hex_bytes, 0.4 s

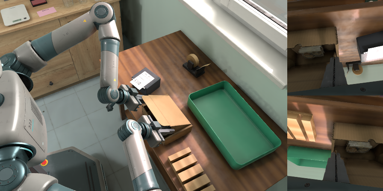R 119 929 503, 67 65 37, -46 -4 89, 2. L 27 929 671, 67 65 36, -50 3 86, 2. Camera 1035, 0 80 60, 100 0 0

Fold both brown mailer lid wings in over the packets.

8417FA8157E175C7FBD8984C7F28198127637F6D89
